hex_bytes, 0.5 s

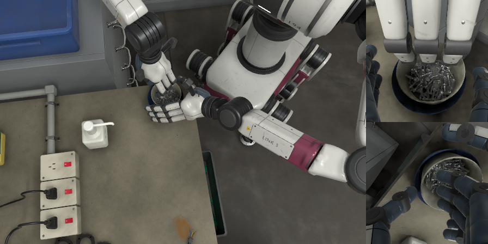R -59 832 410, 5 100 -8, 81 -9 -58, 26, tips 0 -23 145, 23 21 146, 0 21 146, -23 21 146. L -26 846 382, -76 50 42, 55 15 82, 126, tips 0 76 145, 23 -74 147, 0 -74 147, -23 -74 147. Camera 1640, 2 94 33, 100 -2 0

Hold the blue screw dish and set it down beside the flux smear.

8037F7856800800800CB28008008008008008008008008008008008007CC81285780080080000080080D7F38007AD7DA8007DA7ED800813800
